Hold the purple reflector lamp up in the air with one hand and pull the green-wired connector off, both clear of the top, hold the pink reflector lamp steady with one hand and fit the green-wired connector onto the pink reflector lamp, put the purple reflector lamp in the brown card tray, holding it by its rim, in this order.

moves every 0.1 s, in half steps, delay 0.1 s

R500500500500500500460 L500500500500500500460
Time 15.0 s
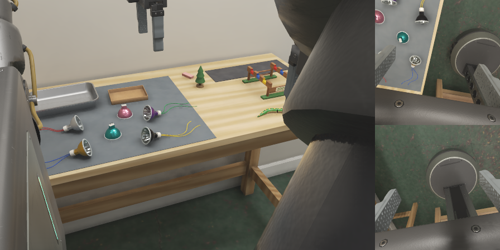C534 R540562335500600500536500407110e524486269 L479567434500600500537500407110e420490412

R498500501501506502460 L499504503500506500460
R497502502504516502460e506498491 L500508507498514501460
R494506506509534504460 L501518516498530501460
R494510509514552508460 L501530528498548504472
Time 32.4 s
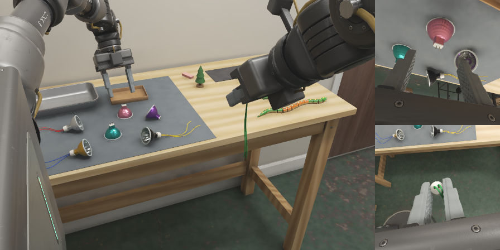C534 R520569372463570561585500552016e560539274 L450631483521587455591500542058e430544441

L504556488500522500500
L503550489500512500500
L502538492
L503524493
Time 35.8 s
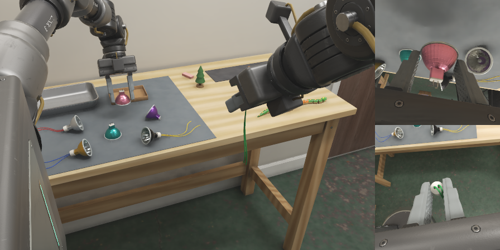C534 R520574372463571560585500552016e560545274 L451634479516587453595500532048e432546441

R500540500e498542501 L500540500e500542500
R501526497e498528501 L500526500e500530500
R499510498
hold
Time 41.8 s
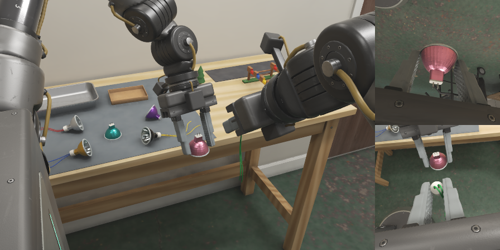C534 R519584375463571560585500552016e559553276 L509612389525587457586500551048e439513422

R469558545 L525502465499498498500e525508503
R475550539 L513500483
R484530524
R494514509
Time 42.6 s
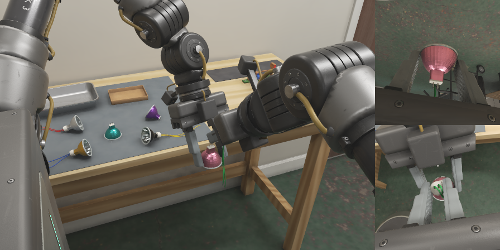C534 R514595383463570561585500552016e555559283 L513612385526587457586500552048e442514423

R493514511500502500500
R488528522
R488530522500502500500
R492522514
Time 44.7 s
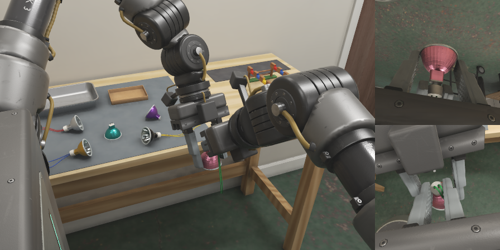C534 R511603387463570562586500551016e554565286 L513613385526587457585500552048e443514423

hold
hold
R501514497
R501518497
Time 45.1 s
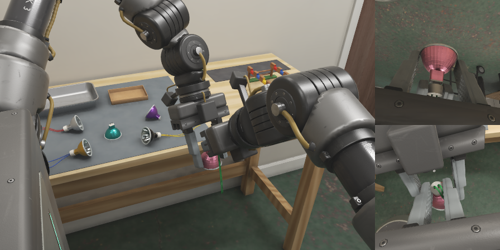C534 R511604387463570562586500551016e554566286 L513613385526587457585500552048e443514423

R499518498 L500494500
R499518498
R499518498
hold
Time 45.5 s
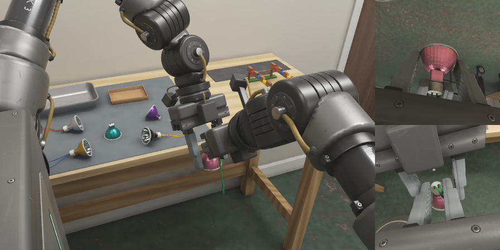C534 R511605387463569562586500551016e554567286 L513613385526587458586500552048e443514423

hold
R499504498
R499494498
R499490498
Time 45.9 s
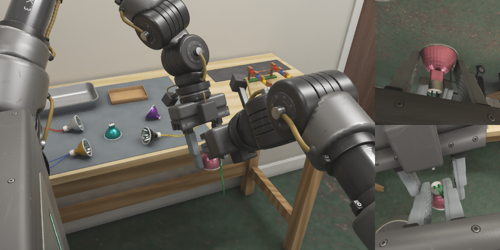C534 R512604387464570561586500551016e554566286 L513612384526587457586500552048e442514423

R497490499
R500492500
R500494500500500500500
hold
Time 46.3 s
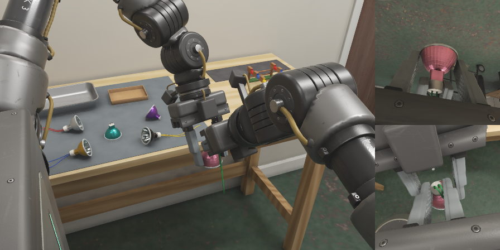C534 R512603387464571561586500551016e553564287 L513612385526586457586499552048e442514423

hold
R499498498500500500511
R499500498
hold
R501498497
R505488490
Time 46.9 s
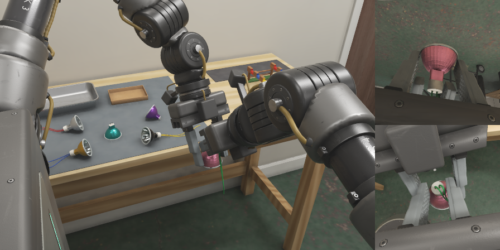C534 R511603387465571561586500551027e553564287 L513612385526586457586500552048e442514423

R511470479
R523444462
R532422446 L498500501
R538406436 L490498514
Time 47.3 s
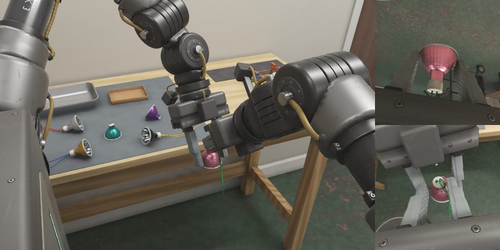C534 R515595381465571561586500550027e557558280 L513612385526587457586500552048e442514423

R537402434e524436440 L479494530
R534412441e519440443 L459492559
R527426450 L443492586500502500500
R518446465 L435496603
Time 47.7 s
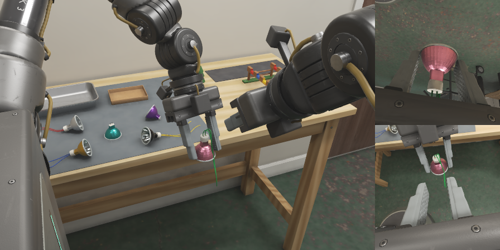C534 R523575368465571561586500550027e561546269 L507611394526586457586500552048e430516425

R512468481 L432498606501504502500
R506486491 L431502608
R504496495 L431504608501502502500
L431508608501502502500e481498496
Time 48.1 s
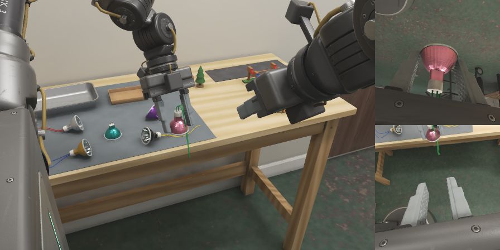C534 R525569364465571561586500551027e562543266 L492611417526586457587500550048e417519425

R500500500 L429510609501504502500
L429514609
L429518609501502502500
L429522609501502502500
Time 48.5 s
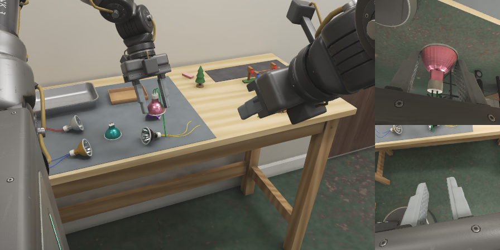C534 R525569364464571561586500551027e562543266 L477613440525586456588500548048e417520426

L429524609501504502500
L431528608
L432532606
L439534598502502499500
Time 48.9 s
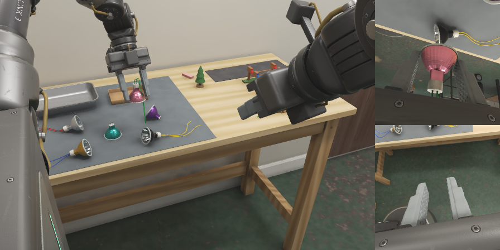C534 R525569364464571561586500551027e562543266 L462618463523586455588500547048e424528432

L445538585
L460560561501502502500
L474580538
L488586519
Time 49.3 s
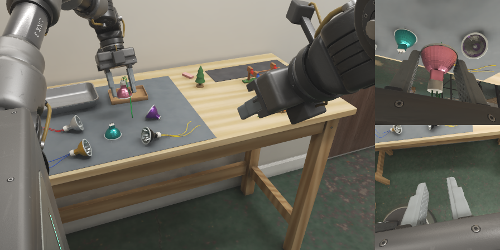C534 R525569364465571561586500551027e562543266 L452629478523586455589500545048e428544439

L497576507
L500554500
L500532500502500499510
L500514500
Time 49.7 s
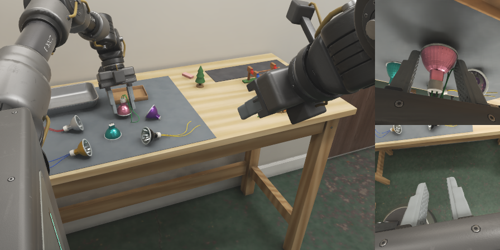C534 R525569364464571561586500551027e562543266 L451643480523586455589500545048e428553441

hold
hold
L500500500
hold
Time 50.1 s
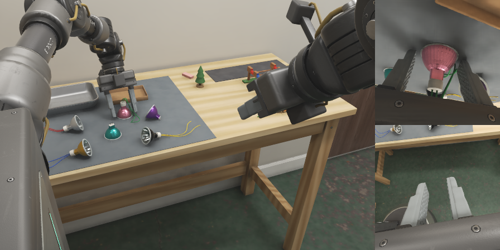C534 R525569364464571561586500551027e562543266 L451644480523586455589500545058e428554441

hold
L495476510
L487448525
L483424537501500502500
L486418537502496503505
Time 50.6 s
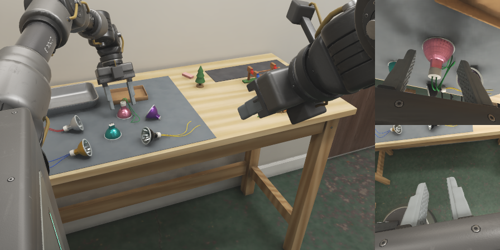C534 R525569364464571561586500551027e562543266 L449635485523587456589500545058e428552440

L508436521507488515500
L533464500513476525500
L561480480521462534500
L575486469528452541500e555400460
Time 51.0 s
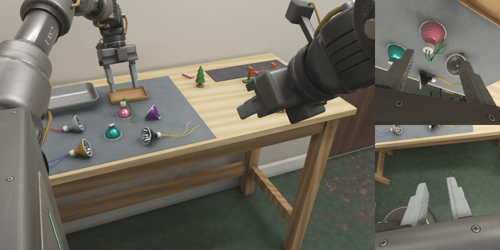C534 R525569364464571561586500551027e562543266 L455626486515593467579509561063e434538437

L580488466531448542500e570408454
L580490466535446537500e576428455
L573490470535450533500e569448459
L564490474532456525500
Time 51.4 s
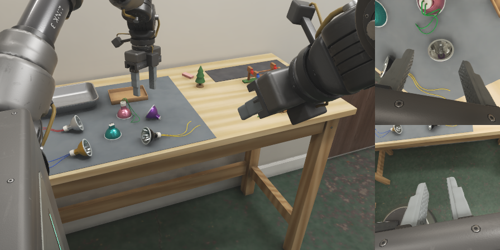C534 R525569364464571561586500551027e561543266 L472624479495600494547508588063e449523428

L545492481524470516500
L528496487514482508500e521496492
L513498494505492504500e506504501
L503500498501498502500
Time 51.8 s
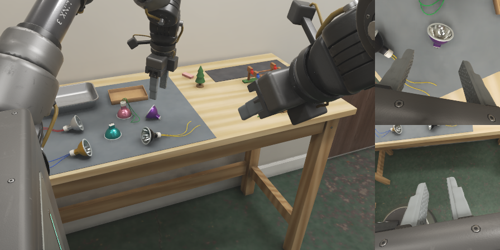C534 R525569364464571561586500551027e562543266 L479623476487599504532500595063e455520425

L500500500
hold
L500498500
hold
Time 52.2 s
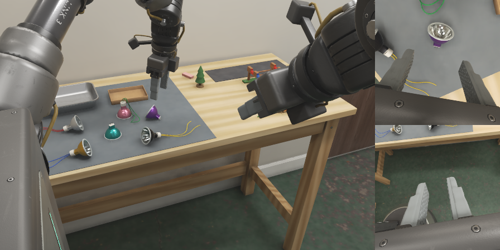C534 R525569364464571561586500551027e562543266 L479623476487599505532500595063e455520425

L494514502
L484538505
L476556508
L473566510
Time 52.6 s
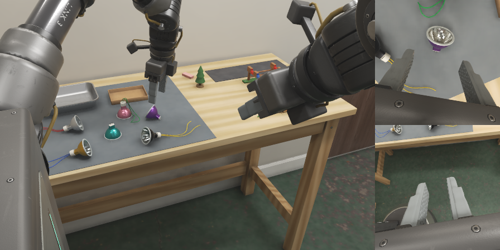C534 R525569364464571561586500551027e562543266 L476629477487599504532500595063e454524427

L475562509
L479550508
L486534504
L491520501
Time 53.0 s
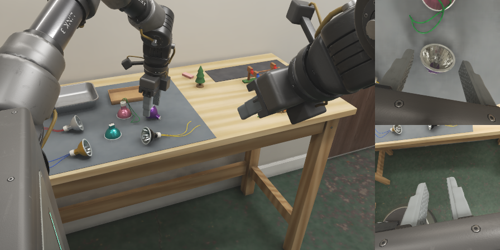C534 R525569364464571561586500551027e562543266 L472641479487599504532500595063e453531431

L496510500
hold
hold
L502500499500500500460
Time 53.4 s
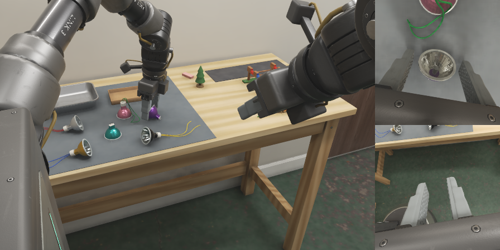C534 R525569364464571561586500551027e562543266 L471642479487599504532500595063e453532432

L501500497500498500460
L500498500500500500460
L500498500500500500460
L500496500500500500490
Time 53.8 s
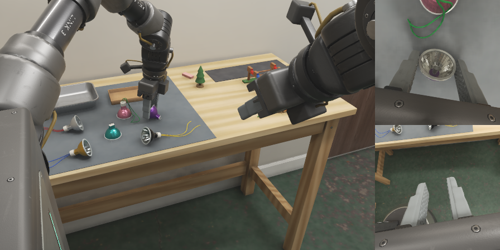C534 R525569364464571561586500551027e562543266 L471642479487599504532500595048e453532432

L499486498500500500490
L500470500500500500490
L500446500
L499428498
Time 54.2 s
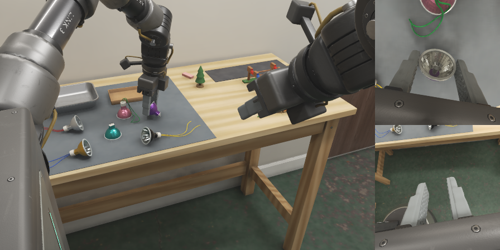C534 R525569364464571561586500551027e562543266 L471636479487599504532500595048e452528430

L499428498
L499444498
L500470500
hold
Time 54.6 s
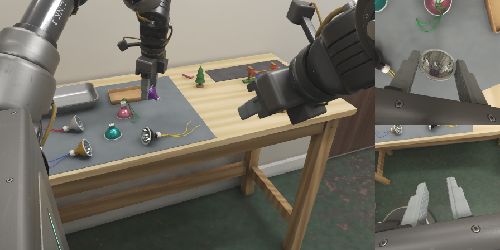C534 R525569364464571561586500551027e562543266 L471624479487599504532500595048e450521426

L500500500
hold
hold
hold
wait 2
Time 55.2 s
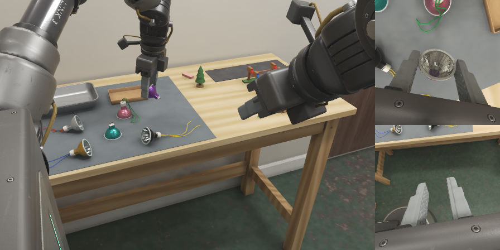C534 R525569364464571561586500551027e562543266 L471624479487599504532500595048e451521426

hold
L492494510500508500500
L483490525500518500500
L469488548499534498500
L454490569499548498500
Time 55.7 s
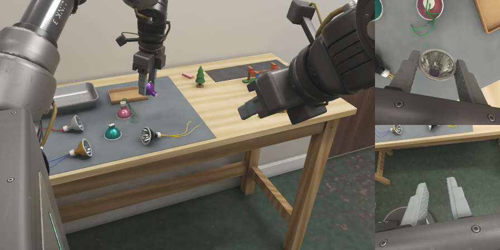C534 R525569364464571561586500551027e562543266 L468622484488599506544500590048e450521427

L445498585502556499500
L442506588502558499500
L446512579503554501500
L456514565503546501500
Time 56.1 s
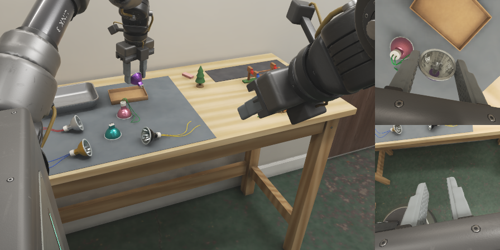C534 R525569364464571561586500551027e562543266 L456623502491599510577500564048e447529432

L471512544503530501500
L481510526503518501500
L491504513
L498500501500502500500
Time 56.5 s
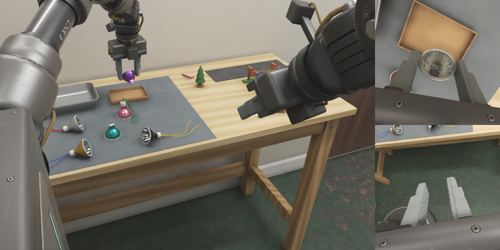C534 R525569364464571561586500551027e562543266 L451626509493599512586500551048e446534434

L502498499
hold
L500502500
L496520505
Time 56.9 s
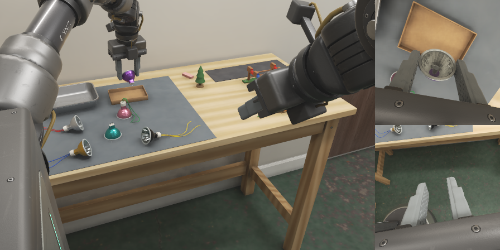C534 R525569364464571561586500551027e562543266 L451626509493599512586500551048e446535434

L492538510
L487550513
L486554516
L489546516
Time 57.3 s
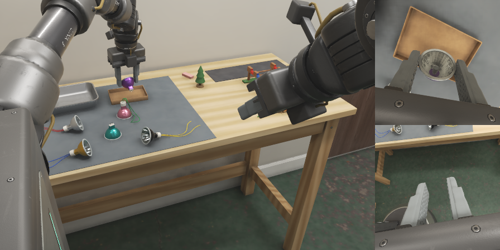C534 R525569364464571561586500551027e562543266 L449636512493599512586500551048e445543438

L491534513
L495520508
L498510504500502500510
hold
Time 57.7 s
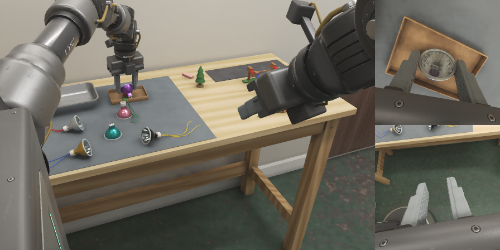C534 R525569364464571561586500551027e562543266 L448641514493599512586500551048e445549439

L500500500
hold
hold
hold
L500484500
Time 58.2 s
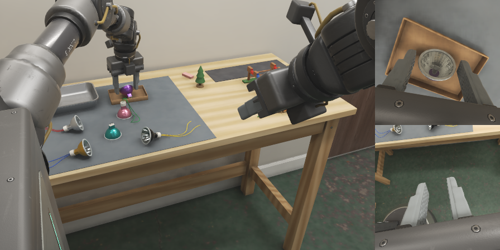C534 R525569364464571561586500551027e562543266 L448641514493599512586500550058e445549439

L500466500
L502434499
L500408496
L498396482
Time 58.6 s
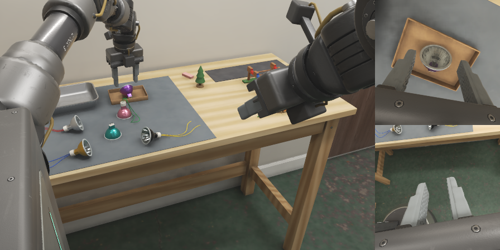C534 R525569364464571561586500551027e562543266 L448628514493599512586500550058e445541437

L499404468
L499422461
L498446459e485438469
L497472473e487466482
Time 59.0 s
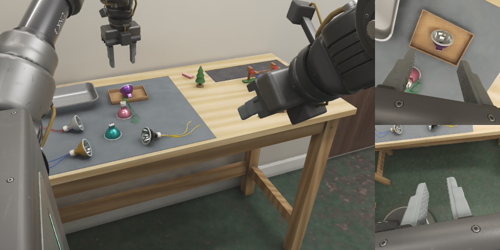C534 R525569364464571561586500551027e562543266 L448611506493599513586500550058e442525430

Le496490493
hold
hold
hold
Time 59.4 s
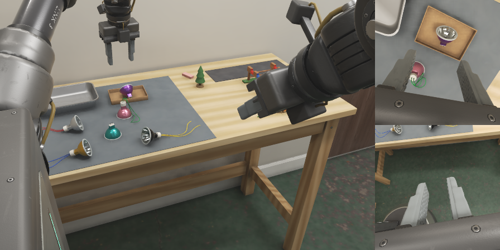C534 R525569364464571561586500551027e562543266 L447611505493599512586500550058e442523429

hold
hold
hold
hold
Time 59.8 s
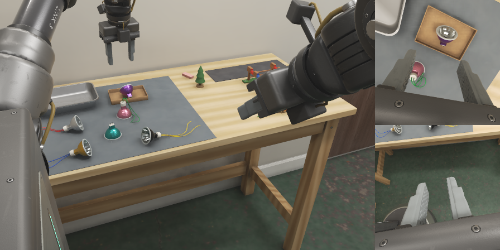C534 R525569364464571561586500551027e562543266 L447611505493599512586500550058e442523429

hold
hold
hold
hold
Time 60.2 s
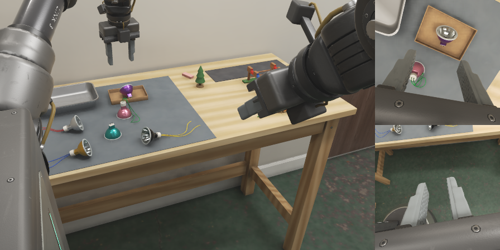C534 R525569364464571561586500551027e562543266 L447611505493599512586500550058e442523429

hold
hold
hold
hold
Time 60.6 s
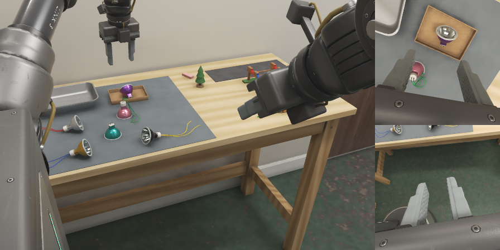C534 R525569364464571561586500551027e562543266 L447611505493599512586500550058e442523429

done
